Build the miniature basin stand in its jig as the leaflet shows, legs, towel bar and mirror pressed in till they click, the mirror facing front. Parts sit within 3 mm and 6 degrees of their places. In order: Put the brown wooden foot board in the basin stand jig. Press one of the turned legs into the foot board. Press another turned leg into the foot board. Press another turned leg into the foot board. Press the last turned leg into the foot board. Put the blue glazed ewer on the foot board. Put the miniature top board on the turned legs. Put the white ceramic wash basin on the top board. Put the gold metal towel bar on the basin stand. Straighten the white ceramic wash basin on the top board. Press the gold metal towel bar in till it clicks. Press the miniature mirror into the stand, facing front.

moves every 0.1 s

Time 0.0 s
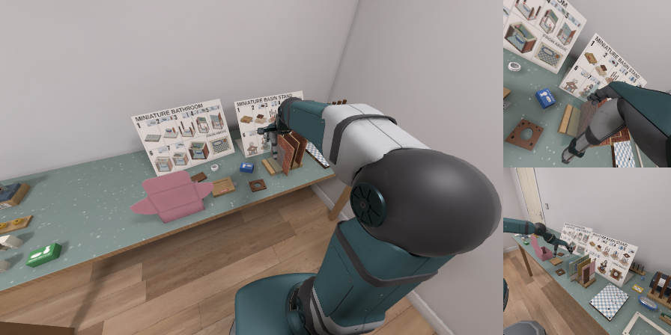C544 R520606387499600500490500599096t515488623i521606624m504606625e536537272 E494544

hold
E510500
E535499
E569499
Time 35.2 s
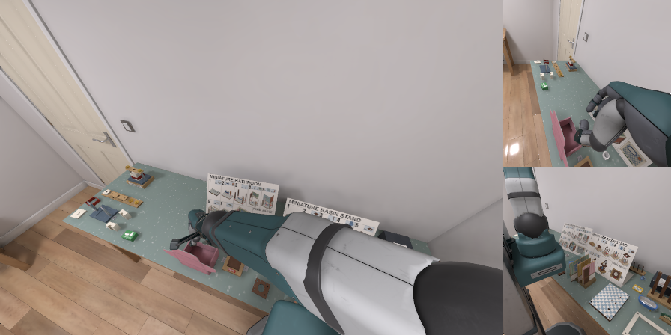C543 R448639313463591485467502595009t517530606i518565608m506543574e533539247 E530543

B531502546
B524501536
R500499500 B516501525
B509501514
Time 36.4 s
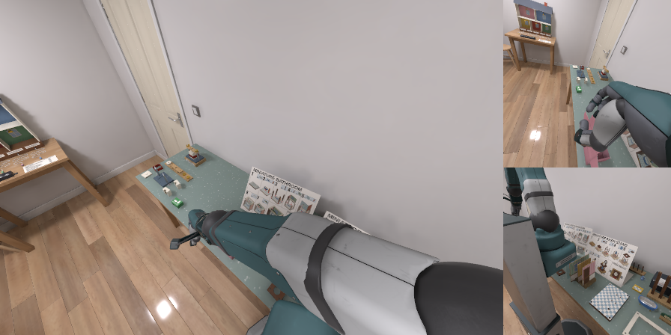C543 R448639313463592485468503595009t517530606i518565608m506543574e532539246 E530543

B500501571
B499501565
B499501555
B499501543
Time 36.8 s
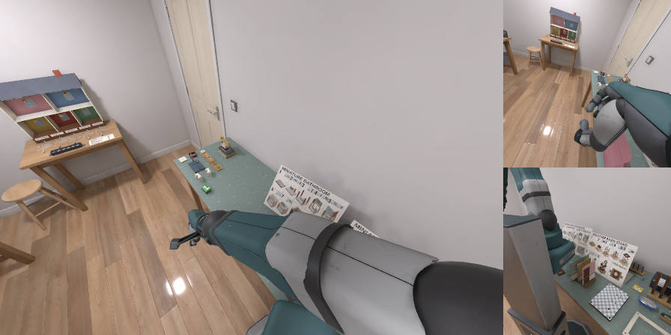C543 R448639313463592485467503595009t517530606i518565608m506543574e533539247 E530543

B500501527
R501500501 B500501512
R502499501
hold
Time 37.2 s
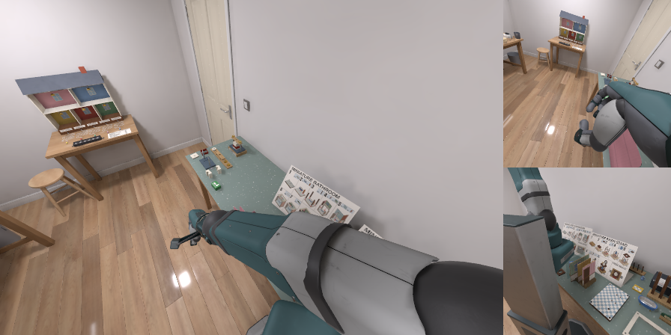C543 R448639313463592485468502595009t517530606i518565608m506543574e533539247 E530543

hold
hold
hold
B500500500 E498501
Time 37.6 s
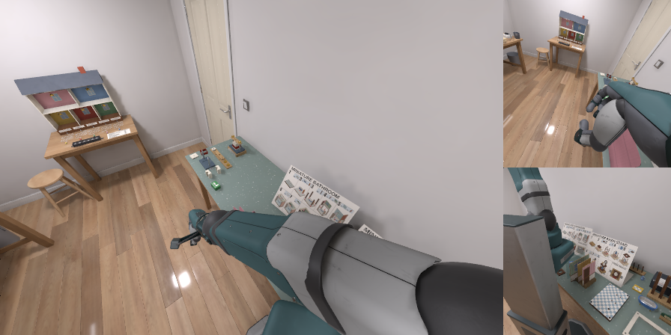C543 R448638313463592485468502595009t517530606i518565608m506543574e533539247 E530543

E484504
E457509
E423516
E391522
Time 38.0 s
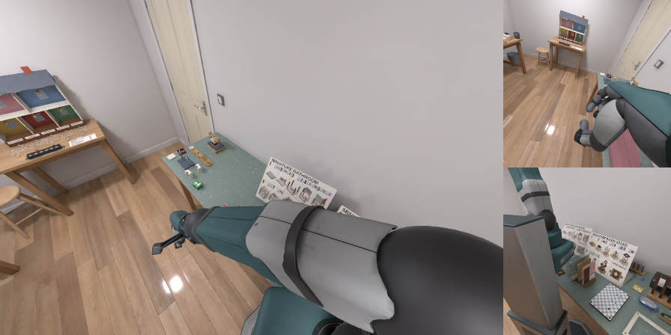C545 R432637302466592478450502586009t517530606i518565608m506543574e529538254 E519545

E368527
E356530
E358530
E373527
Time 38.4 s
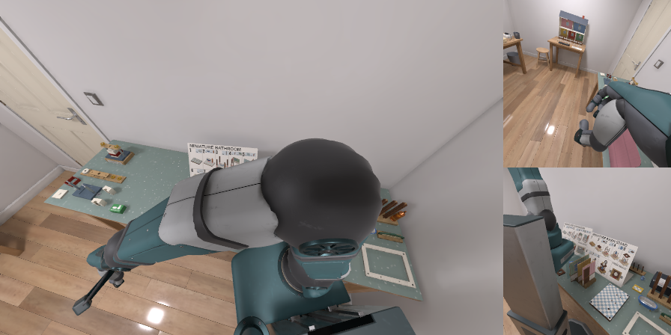C552 R402635254485592463410502543009t517530606i518565608m506543574e509536268 E485552

E398521
E434513
hold
hold
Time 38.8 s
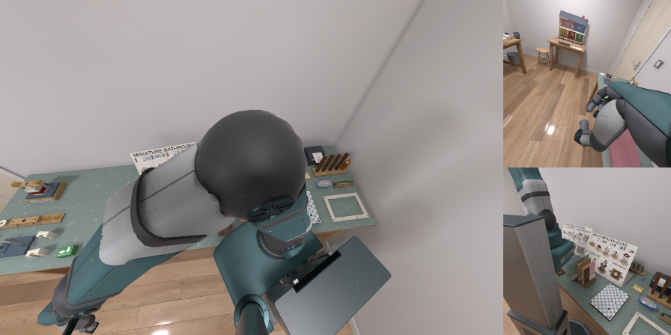C556 R399634227496592460401502516009t517530606i518565608m506543574e497534271 E468556

hold
hold
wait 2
R502499513501502500500
R504498528502504499500
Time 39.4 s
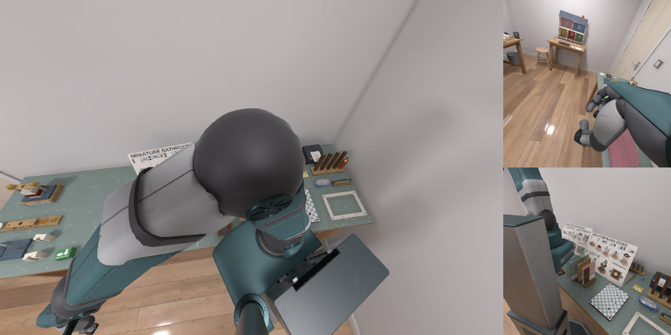C556 R399634227496592460401502515009t517530606i518565608m506543574e498534271 E468556

R507497542502506498500
R508496551503508498500
R508496555503509498500
R508496557503510498500
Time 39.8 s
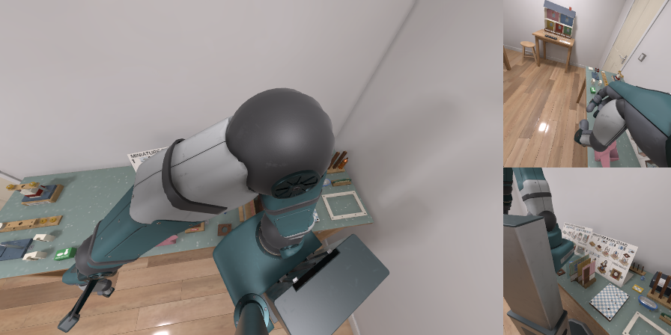C556 R402632247494593464404504527009t517530606i518565608m506543574e505532276 E468556

R509496559504510497500
R508496560504510497500
R508497559503511497500
R509497559503511497500
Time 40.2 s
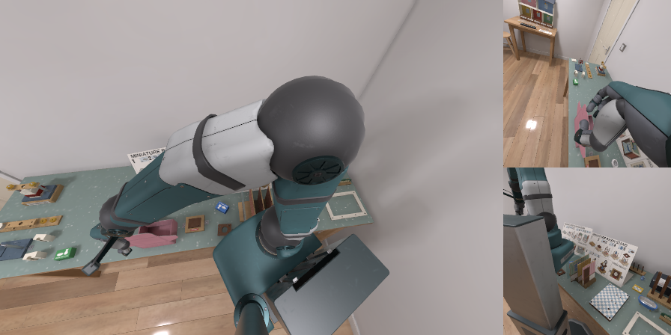C556 R406631267492595468408506539009t517530606i518565608m506543574e511532278 E468556

R511497560503511497500
R514498560503511496500
R517501559503511496500
R520503558502511496500
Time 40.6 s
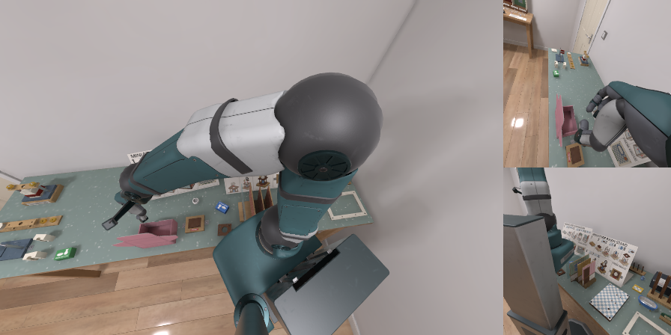C556 R411630293492596473417509555009t517530606i518565608m506543574e515531279 E468556

R525504556502512496500
R529506555502512496500
R532508552502512496500
R535510550502511496500
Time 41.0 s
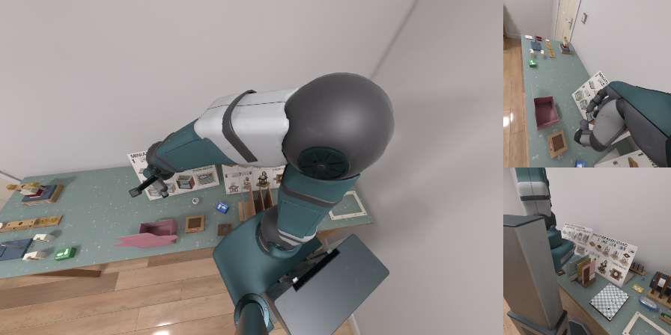C556 R423632314493597476428512569009t517530606i518565608m506543574e517531279 E468556

R538511547501512496500
R541512545501512496500
R542513543501512496500
R543515542501512496500
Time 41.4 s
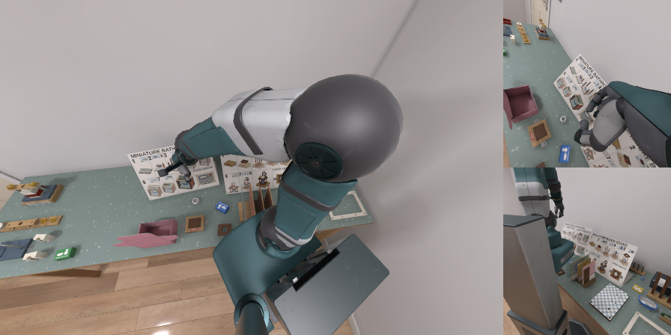C556 R438637331494597478442515580009t517530606i518565608m506543574e518531278 E468556

R544515542500513496500
R545515541500513496500
R545514541500513496500
R545514542499513496500
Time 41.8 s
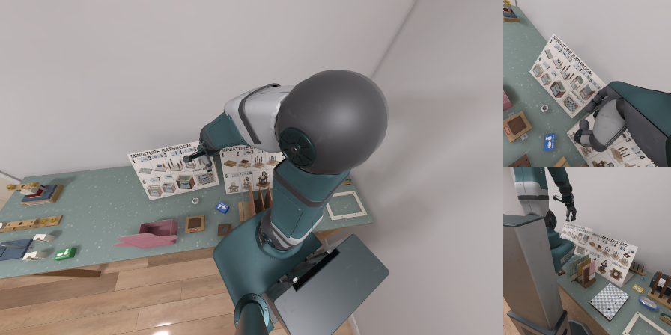C556 R455643347495597478459518589009t517530606i518565608m506543574e516531281 E468556

R545515542499513496500
R545515542499513497500
R546515541499512497500
R546514540499512497500
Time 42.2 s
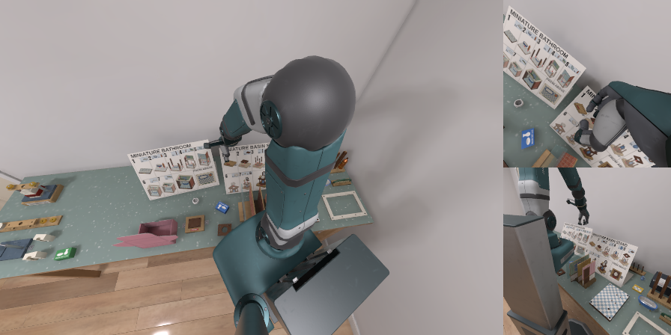C556 R470649361495597477475521594009t517530606i518565608m506543574e513532290 E468556

R546515540499511497500
R546515540499510497500
R546515540498510497500
R546514540498509497500
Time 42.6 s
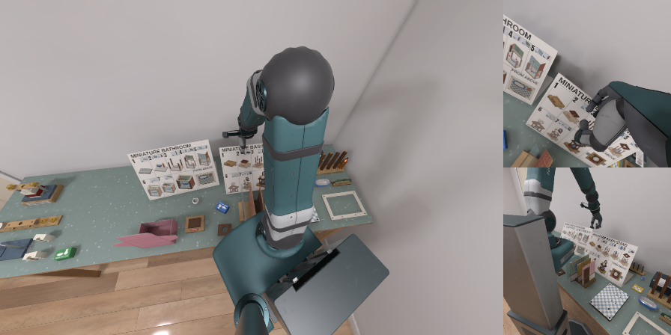C556 R489655378494596474493525596009t517530606i518565608m506543574e512535303 E468556

R545514539498508498500
R545515539498508498500
R546515539498507498500
R545515538498506498500
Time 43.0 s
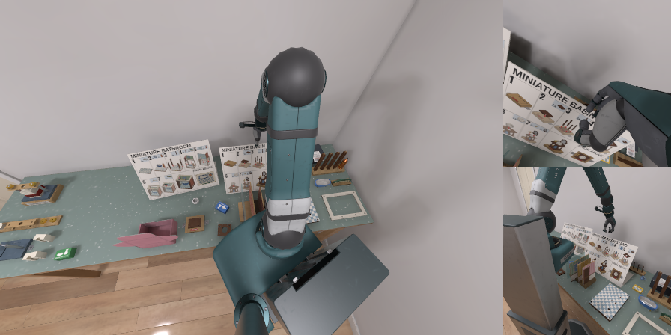C556 R507661394494596471505529596009t517530606i518565608m506543574e516541318 E468556

R544515538498506498500
R544515538498505499500
R544515538498504499500
R543515538498504499500
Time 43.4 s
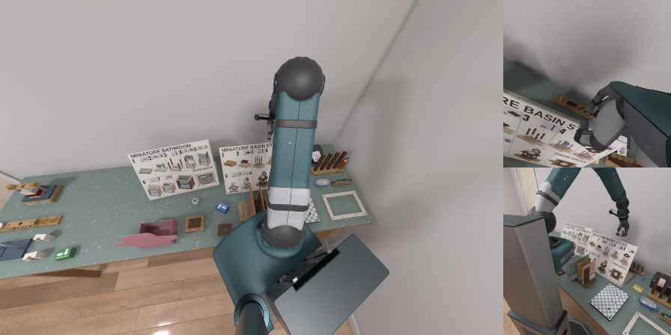C556 R525667410494594468513533594009t517530606i518565608m506543574e523551332 E468556

R542518536498504499500
R539522534498503499500
R530530526
R521535518500501499500
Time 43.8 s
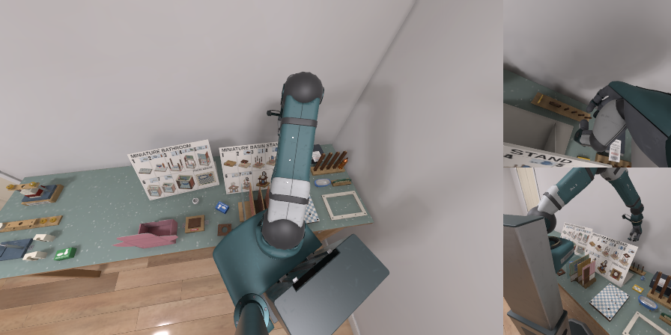C556 R538675422493593465517536592009t517530606i518565608m506543574e530564345 E468556

R511533509
R505526504
R501514501
R500505500500500500500
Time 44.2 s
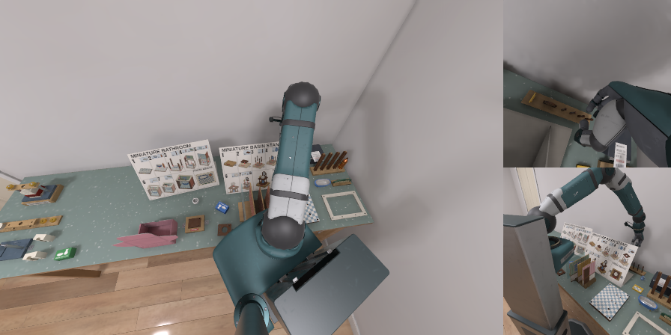C556 R543687426493593465518536592009t517530606i518565608m506543574e532572350 E468556

hold
hold
hold
R497510502
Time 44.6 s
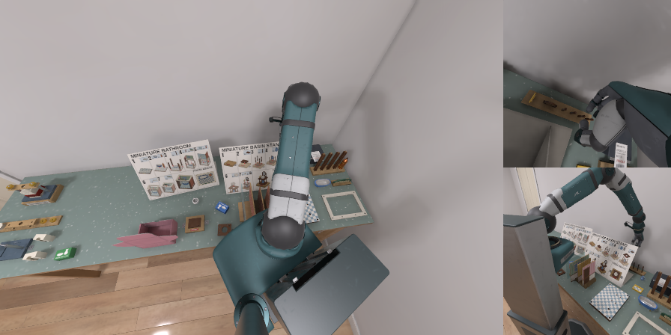C556 R543688426493593465518536592009t517530606i518565608m506543574e532572350 E468556

R494521505501499500500
R492529507501498500500
R493531508501498500500
R495532505
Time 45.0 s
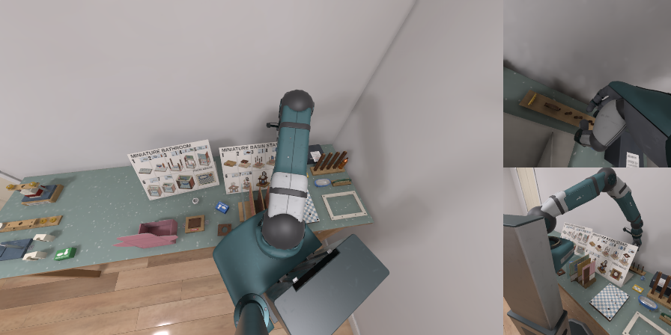C556 R540700429494593465516536592009t517530606i518565608m506543574e531580354 E468556

R497530503
R499526502
R499520501
R500511501
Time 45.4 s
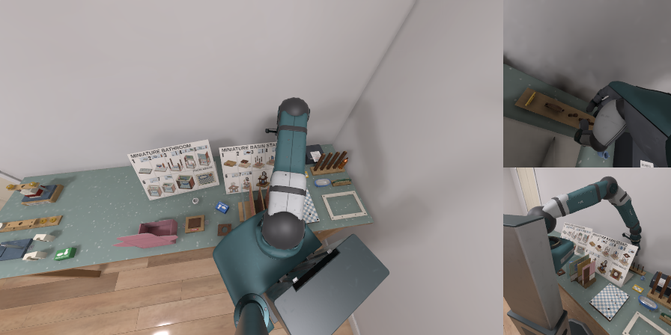C556 R539710429494593465515536592009t517530606i518565608m506543574e531589358 E468556

hold
hold
hold
hold
R500511501501500500500
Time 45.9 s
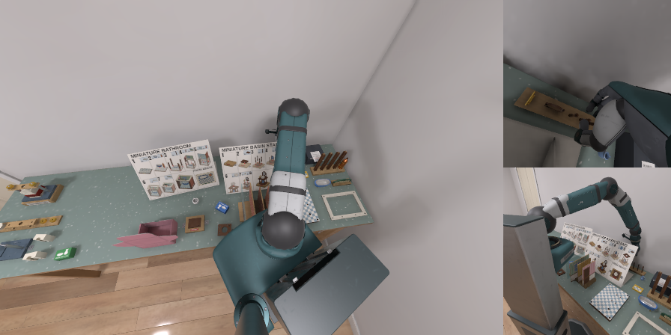C556 R539711430494594466516535592009t517530606i518565608m506543574e531589358 E468556

R501523502502500500500
R501529502
R500526501
R500521500
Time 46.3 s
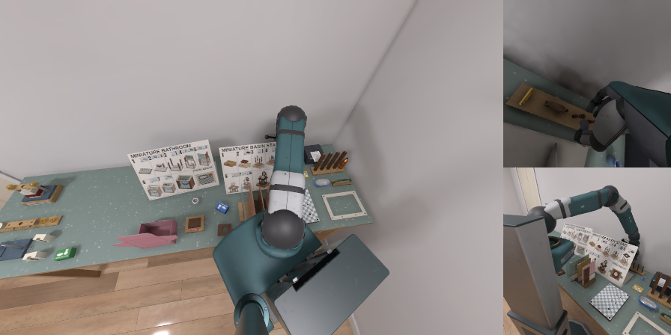C556 R540722430494594467516534593009t517530606i518565608m506543574e532598360 E468556

R500515500
R500508500
hold
hold
hold
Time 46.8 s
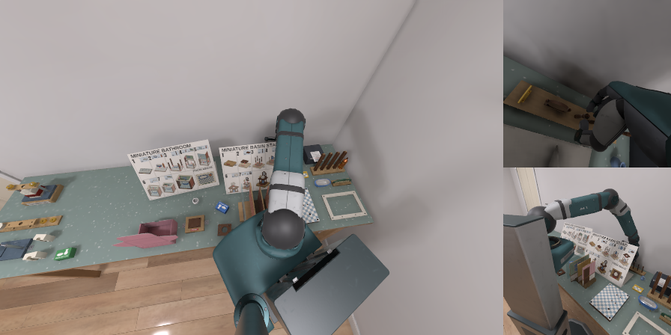C556 R540725430494594467516534593009t517530606i518565608m506543574e532601361 E468556

hold
Rt500505500i500495500
hold
Ri500495500
Ri501495500
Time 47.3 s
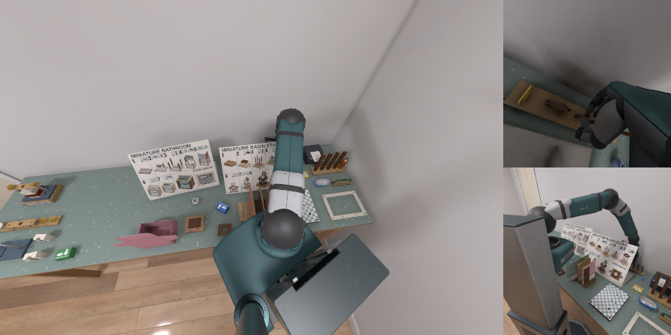C556 R540725430494594467516534593003t518534607i518560608m506543574e532601361 E468556

Rt500501500i501495500
Rt500497500i501495500
Rt500499499i500499499
Rm500500498
